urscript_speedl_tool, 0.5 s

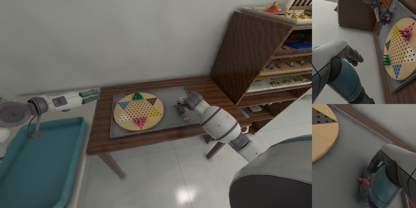R 182 679 570, 0 100 0, -4 0 100, 2, tips 24 42 133, 27 74 136, 9 56 79. L -373 420 422, -10 66 75, -92 22 -32, 119, tips 21 14 152, 30 -130 154, 6 -130 154. Base. Camera 686, 0 72 69, 100 0 0

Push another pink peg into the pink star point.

speedl(in_tool([-0.021, 0.002, 0.001, 0.03, 0.63, -0.09]), a=5) # right
rq_move(232) # right
set_thumb([-0.001, -0.011, 0.002]) # right
set_index([-0.002, 0.014, -0.001]) # right
set_middle([0.000, 0.000, 0.014]) # right
speedl(in_tool([0.000, 0.000, 0.000, 0.00, 0.00, 0.00]), a=5) # left
rq_move(0) # left
set_thumb([0.000, 0.000, 0.000]) # left
set_index([0.000, 0.000, 0.000]) # left
set_middle([0.000, 0.000, 0.000]) # left
set_base([0.000, 0.000, 0.000])
